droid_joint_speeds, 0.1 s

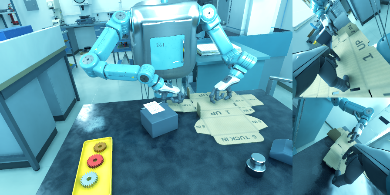R joints 59 40 -76 109 72 -47 -24, 405 -42 12, 1 10 -100, 10 99 10, 27, tips 16 17 107, 16 75 108, 6 43 75. L joints 21 32 -15 109 65 -85 -51, 422 194 6, 1 -1 -100, -21 98 -1, 37, tips 15 -11 112, 15 -83 114, 6 -43 75. Torso joints 246. Base. Camera 1129 -250 477, -87 9 -48, 15 99 -8

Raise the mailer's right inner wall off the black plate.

[-0.06, 0.06, 0.16, 0.08, 0.29, 0.23, -0.18, 0.73, 0.000, 0.000, 0.000, 0.000, 0.000, 0.000, 0.000, 0.000, 0.000, 0.00, 0.00, 0.00, -0.01, 0.00, 0.00, -0.01, 0.55, 0.000, 0.000, 0.000, 0.000, 0.000, 0.000, 0.000, 0.000, 0.000, 0.000, 0.000, 0.000, 0.00]
